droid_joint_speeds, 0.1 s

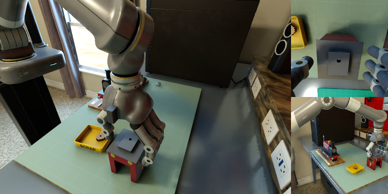R joints 4 51 -1 63 -22 79 -36, 756 -60 128, -1 0 -100, 99 15 -1, 105, tips 0 -65 176, 30 63 178, 0 63 178, -30 63 178. Torso joints 773. Base. Camera 938 -273 456, -44 71 -55, 84 54 2

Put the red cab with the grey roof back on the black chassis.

[0.01, 0.07, 0.01, 0.07, 0.05, -0.17, 0.06, 0.31, 0.000, 0.000, 0.000, 0.000, 0.000, 0.000, 0.000, 0.000, 0.000, 0.000, 0.000, 0.000, 0.000, 0.000, 0.000, 0.00]
